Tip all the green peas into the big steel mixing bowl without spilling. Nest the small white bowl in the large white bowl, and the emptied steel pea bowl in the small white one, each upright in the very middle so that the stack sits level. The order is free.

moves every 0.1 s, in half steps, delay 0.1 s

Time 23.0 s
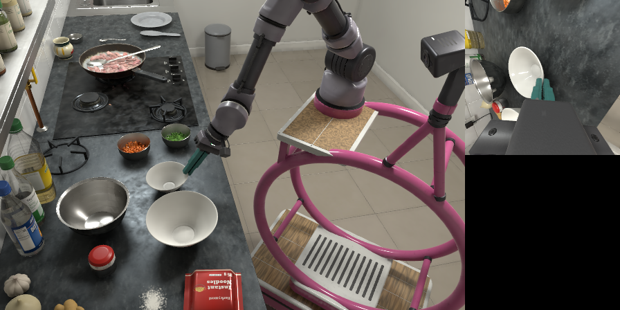C541 R473704465445582484579557523003e548568501

R504418493499490502500
R506404484499480504500
R512408464498472506500
R519426438497470505500
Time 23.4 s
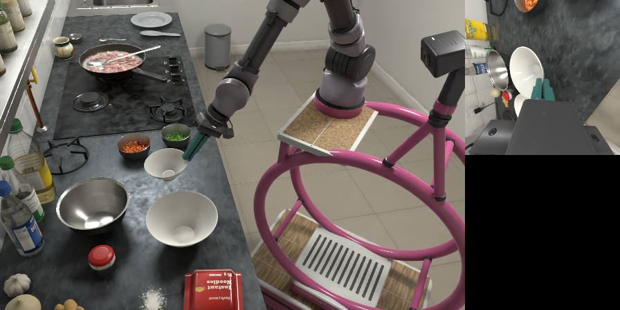C541 R474686462446581477575558531003e559559505

R524454417497470505500
R528478403498470506500
R528494403497472505500
R529502409497472505500
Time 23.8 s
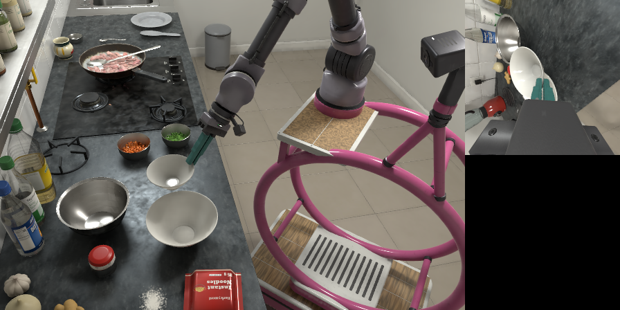C541 R479678443451579464564561547003e563555507

R523504422497476505500
R522504435498482503500
R515502455499490502500
R510500471499496502500
